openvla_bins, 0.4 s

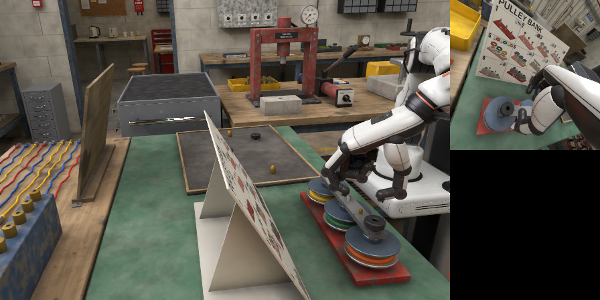R 277 97 710, 2 93 38, -94 -11 31, 29, tips 23 32 155, 23 101 157, 9 62 105, -14 58 93, -31 55 85. Base. Camera 501, -3 -93 -37

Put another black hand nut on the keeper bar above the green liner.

94 104 193 128 123 126 53 128 128 128 128 128 128 128 128 128 128 127 129 128 128 128 128 128 128
